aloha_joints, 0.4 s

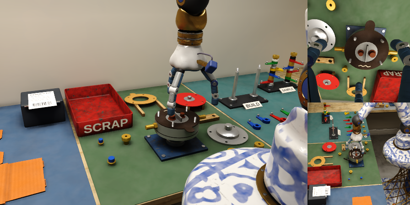R joints 28 20 21 122 -12 40 -52, 430 -64 136, -1 -1 -100, 60 80 -1, 135, tips 0 -76 147, 65 38 147, -65 38 147. Torso joints 572. Base. Camera -65 379 429, 75 -52 -42, -56 -83 3
[0.486, 0.355, 0.368, 2.130, -0.217, 0.694, -0.903, 0.95, 0.000, -0.076, 0.147, 0.065, 0.038, 0.147, -0.065, 0.038, 0.147, 0.572, 0.000, 0.000, 0.000]

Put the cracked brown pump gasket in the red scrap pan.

[0.402, 0.452, 0.327, 2.146, -0.258, 0.581, -0.759, 0.95, 0.000, -0.076, 0.147, 0.066, 0.038, 0.146, -0.066, 0.038, 0.146, 0.572, 0.000, 0.000, 0.000]
